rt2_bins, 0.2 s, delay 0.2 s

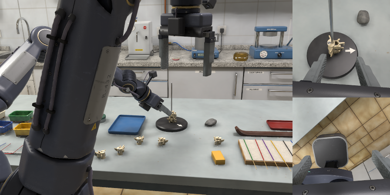R 443 -184 365, 0 0 -100, 0 -100 0, 110. L 743 124 89, 71 -20 -68, -27 -96 0, 53. Camera -86 -553 506, 69 65 -32, 68 -74 -3

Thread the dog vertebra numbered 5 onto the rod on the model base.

0 128 128 128 128 128 128 0 116 123 132 128 130 99 132
